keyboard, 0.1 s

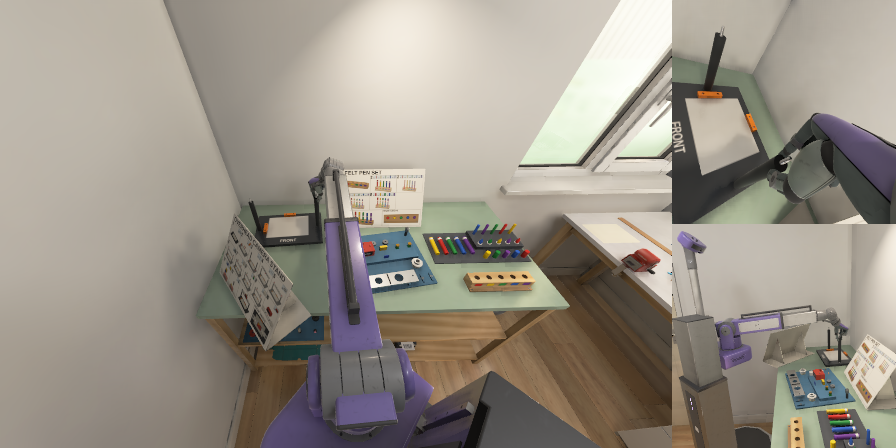R -92 643 856, 0 100 0, -63 0 78, 2, tips 18 30 122, 16 62 122, 7 32 70, -8 29 65, -17 31 58. Base. Head -49 44. Camera 1667, 0 69 72, 100 0 0

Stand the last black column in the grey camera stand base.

> x2
